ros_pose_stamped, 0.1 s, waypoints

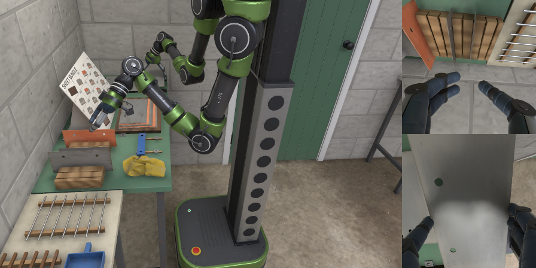R 310 -670 865, 0 0 -100, -100 5 0, 113, tips 0 -64 147, 12 66 147, -12 66 148. L 537 105 1020, 61 -3 -79, 6 100 1, 28, tips 0 23 145, 12 -22 146, -12 -21 147. Base. Camera 336 1022 1583, -16 -81 -56, -99 16 5
right_pose: {position: {x: 0.3097, y: -0.6697, z: 0.8649}, orientation: {x: 0.688, y: -0.726, z: 0.002, w: 0.001}}
right_gripper: {position: 0.1133}
right_thumb: {thumb_x: 0.0000, thumb_y: -0.0641, thumb_z: 0.1465}
right_index: {index_x: 0.0115, index_y: 0.0662, index_z: 0.1473}
right_middle: {middle_x: -0.0115, middle_y: 0.0662, middle_z: 0.1480}
left_pose: {position: {x: 0.5366, y: 0.1046, z: 1.0201}, orientation: {x: 0.028, y: 0.945, z: -0.005, w: 0.325}}
left_gripper: {position: 0.0279}
left_thumb: {thumb_x: 0.0000, thumb_y: 0.0233, thumb_z: 0.1451}
left_index: {index_x: 0.0115, index_y: -0.0219, index_z: 0.1464}
left_middle: {middle_x: -0.0115, middle_y: -0.0215, middle_z: 0.1467}
base: {forward: 0.0000, left: 0.0000, turn_left: 0.000}

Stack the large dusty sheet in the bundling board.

right_pose: {position: {x: 0.3365, y: -0.5888, z: 0.8856}, orientation: {x: 0.689, y: -0.724, z: 0.000, w: -0.003}}
right_gripper: {position: 0.0985}
right_thumb: {thumb_x: 0.0000, thumb_y: -0.0250, thumb_z: 0.1479}
right_index: {index_x: 0.0115, index_y: 0.0325, index_z: 0.1496}
right_middle: {middle_x: -0.0115, middle_y: 0.0345, middle_z: 0.1510}
left_pose: {position: {x: 0.5368, y: 0.1056, z: 1.0197}, orientation: {x: 0.028, y: 0.945, z: -0.006, w: 0.325}}
left_gripper: {position: 0.0284}
left_thumb: {thumb_x: 0.0000, thumb_y: 0.0241, thumb_z: 0.1453}
left_index: {index_x: 0.0115, index_y: -0.0218, index_z: 0.1463}
left_middle: {middle_x: -0.0115, middle_y: -0.0211, middle_z: 0.1461}
base: {forward: -0.0001, left: -0.0002, turn_left: 0.000}
